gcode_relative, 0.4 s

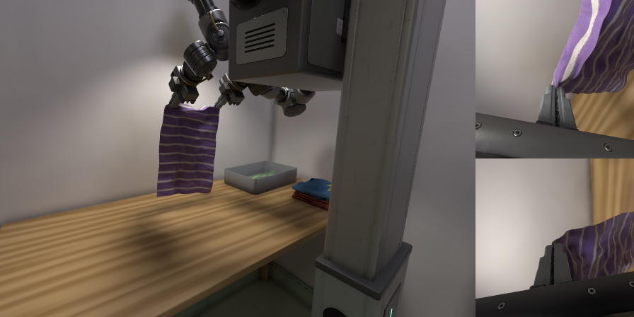R 512 -97 407, 82 0 -57, -57 1 -82, 2. L 512 101 407, 82 0 -58, -58 0 -82, 2. Base. Camera -257 498 391, 72 -66 -21, -67 -74 2

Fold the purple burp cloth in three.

T1 G91 G1 X0.0 Y0.0 Z0.0 A0.0 B0.0 C0.0 S0.0
T2 G91 G1 X-1.0 Y0.5 Z0.2 A0.0 B0.0 C0.0 S0.0
M100 (base) 0.0 0.0 0.1
